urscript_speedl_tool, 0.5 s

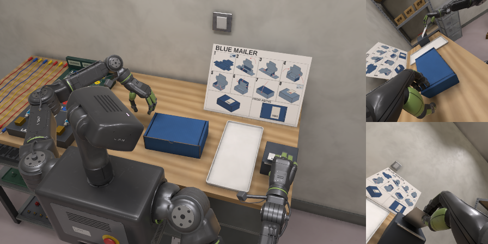R 302 883 769, 30 51 81, 18 -86 48, 0, tips 15 41 124, 21 53 125, 4 53 125, -12 53 121, -27 50 109. L -193 896 1075, 0 100 -9, -98 2 22, 43, tips 15 -18 124, 21 -76 125, 4 -76 125, -13 -76 121, -28 -78 109. Base. Camera 1868, -2 67 74, 100 3 0

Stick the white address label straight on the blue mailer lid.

speedl(in_tool([0.152, 0.094, 0.042, 0.08, 0.03, -0.02]), a=5) # right
rq_move(255) # right
set_thumb([0.000, 0.000, 0.000]) # right
set_index([0.000, 0.000, 0.000]) # right
set_middle([0.000, 0.000, 0.000]) # right
set_ring([0.000, 0.000, 0.000]) # right
set_little([0.000, 0.000, 0.000]) # right
speedl(in_tool([-0.001, 0.000, 0.000, 0.00, 0.00, 0.00]), a=5) # left
rq_move(140) # left
set_thumb([0.000, 0.000, 0.000]) # left
set_index([0.000, 0.000, 0.000]) # left
set_middle([0.000, 0.000, 0.000]) # left
set_ring([0.000, 0.000, 0.000]) # left
set_little([0.000, 0.000, 0.000]) # left
set_base([0.000, 0.000, 0.000])
